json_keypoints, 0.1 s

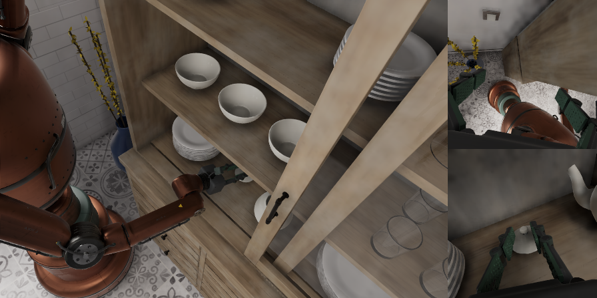R 790 68 49, 80 50 -32, 53 -85 0, 36. L 221 461 643, 43 -15 -89, 35 -88 32, 138. Camera 612 -572 1046, 9 59 -80, 100 -1 10
{"right": {"points": [693.2, 8.2, 86.9, 774.8, 92.2, 48.7, 804.5, 44.7, 48.6]}, "left": {"points": [170.0, 479.2, 749.9, 249.3, 391.7, 668.0, 193.5, 530.8, 617.9]}}

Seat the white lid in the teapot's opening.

{"right": {"points": [704.4, 14.5, 80.9, 786.4, 98.1, 42.4, 815.8, 50.5, 42.4]}, "left": {"points": [169.9, 479.2, 749.9, 249.2, 391.7, 668.1, 193.4, 530.7, 617.9]}}
